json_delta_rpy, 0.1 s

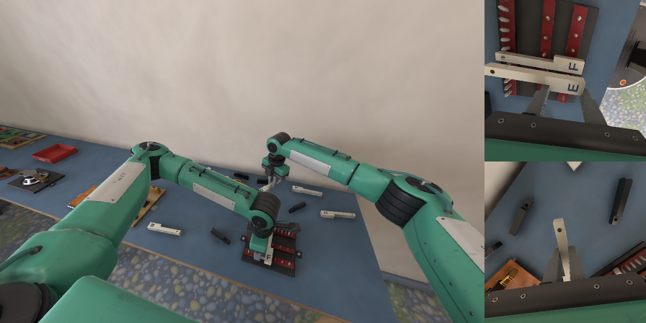R 672 41 104, 0 0 -100, -56 -83 0, 12. L 398 42 64, -1 0 -100, -100 0 1, 49. Base. Camera 139 25 624, 76 22 -61, 28 -96 0

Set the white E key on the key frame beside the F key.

{"right": {"position": {"x": 0.0, "y": 0.3, "z": 0.0}, "grip": 0.00}, "left": {"position": {"x": 0.2, "y": 0.6, "z": -3.3}, "grip": 0.36}}
